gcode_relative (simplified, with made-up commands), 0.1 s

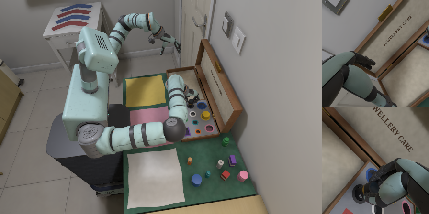R 574 41 72, 0 3 -100, 100 0 0, 20, tips 12 21 104, 18 53 105, 3 54 105. L 494 249 262, 0 0 -100, -100 0 0, 81, tips 13 10 103, 18 -89 104, 3 -90 105. Base. Camera 374 -582 883, 3 60 -80, 99 -13 -7

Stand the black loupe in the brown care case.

T1 G91 G1 X0.0 Y0.0 Z-2.8 A0.0 B0.0 C0.0 S5.6
